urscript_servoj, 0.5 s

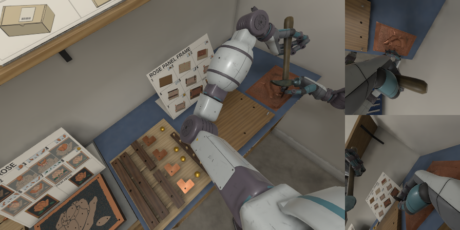R joints 14 33 0 98 123 -46 -1, 605 -249 877, 6 100 0, 100 -6 -1, 4, tips 21 45 153, 29 70 155, 6 70 154. L joints 74 11 -44 92 89 -81 140, 667 -242 1134, -23 -97 6, 5 5 100, 0, tips 18 -58 148, 25 -67 154, 5 -64 151. Torso joints 491. Base. Camera 186 352 1607, 54 1 -84, -24 -96 -16
servoj([0.2362, 0.5782, 0.0076, 1.7087, 2.1534, -0.8004, -0.0142]) # right
rq_move(246) # right
set_thumb([0.021, 0.045, 0.153]) # right
set_index([0.029, 0.070, 0.155]) # right
set_middle([0.006, 0.070, 0.154]) # right
servoj([1.2929, 0.1990, -0.7640, 1.6132, 1.5613, -1.4094, 2.4351]) # left
rq_move(255) # left
set_thumb([0.018, -0.058, 0.148]) # left
set_index([0.025, -0.067, 0.154]) # left
set_middle([0.005, -0.064, 0.151]) # left
set_torso([0.491])
set_base([0.000, 0.000, 0.0000])

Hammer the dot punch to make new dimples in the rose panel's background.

servoj([0.2342, 0.5898, 0.0099, 1.7304, 2.1485, -0.7887, 0.0095]) # right
rq_move(255) # right
set_thumb([0.021, 0.060, 0.149]) # right
set_index([0.029, 0.061, 0.152]) # right
set_middle([0.007, 0.063, 0.152]) # right
servoj([1.2589, 0.2265, -0.7232, 1.4596, 1.6877, -1.4986, 2.1969]) # left
set_thumb([0.028, -0.080, 0.138]) # left
set_index([0.029, -0.044, 0.144]) # left
set_middle([0.006, -0.056, 0.148]) # left
set_base([0.000, 0.000, -0.0001])
